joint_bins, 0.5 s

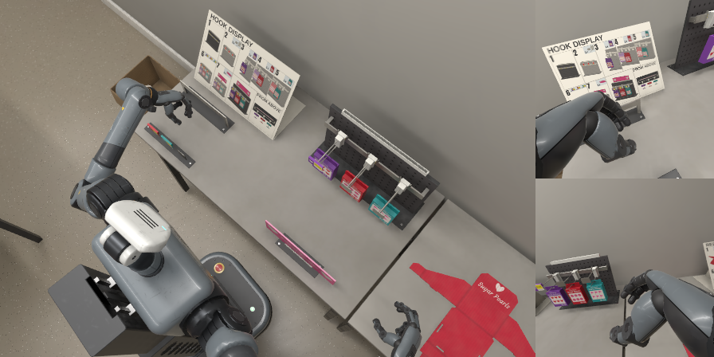R joints 26 129 -64 104 -154 -45 -53, 420 -452 301, 17 72 -67, 98 -16 7, 53, tips 16 12 124, 27 82 125, 6 82 125, -13 40 66. L joints -21 32 33 118 66 -81 3, 386 468 152, -5 -42 -91, -99 -12 10, 25, tips 17 -26 124, 25 -67 125, 6 -68 124, -13 -40 66. Torso joints 695. Base. Camera 176 -340 1584, 19 29 -94, 76 -65 -5

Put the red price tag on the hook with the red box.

128 128 128 128 128 128 128 142 128 128 128 128 128 128 128 128 128 128 128 128 113 125 160 92 158 132 71 66 128 128 128 128 128 128 128 128 128 128 128 128 128 128 128 128
